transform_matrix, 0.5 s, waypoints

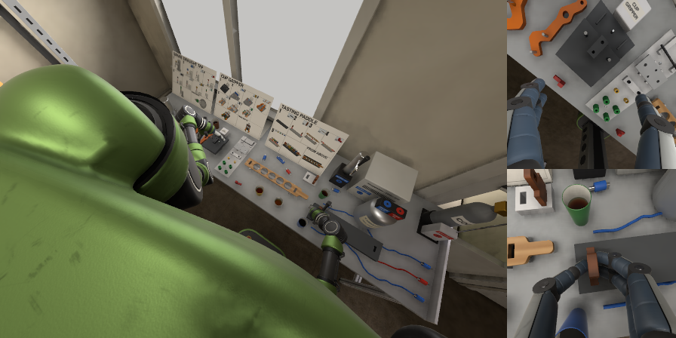R 454 -133 76, 53 -8 -85, -5 -100 6, 7, tips 0 -11 145, 12 13 146, -12 13 146. L 438 591 155, 4 3 -100, 64 -77 0, 126, tips 0 75 145, 12 -74 147, -12 -74 147. Base. Camera 84 38 990, 37 25 -89, 57 -82 0
right matrix: 0.850 -0.046 0.525 0.454 -0.007 -0.997 -0.076 -0.133 0.527 0.061 -0.847 0.076; gripper: 0.007; thumb: 0.000 -0.011 0.145; index: 0.012 0.013 0.146; middle: -0.012 0.013 0.146
left matrix: 0.768 0.640 0.035 0.438 0.639 -0.768 0.029 0.591 0.045 0.000 -0.999 0.155; gripper: 0.126; thumb: 0.000 0.075 0.145; index: 0.012 -0.074 0.147; middle: -0.012 -0.074 0.147
base: 0.000 0.000 0.000

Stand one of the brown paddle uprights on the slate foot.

right matrix: 0.850 -0.037 0.525 0.455 0.001 -0.997 -0.073 -0.132 0.526 0.062 -0.848 0.069; gripper: 0.000; thumb: 0.000 0.001 0.140; index: 0.012 0.002 0.142; middle: -0.012 0.002 0.142
left matrix: 0.767 0.640 0.036 0.438 0.640 -0.768 0.030 0.591 0.047 0.000 -0.999 0.155
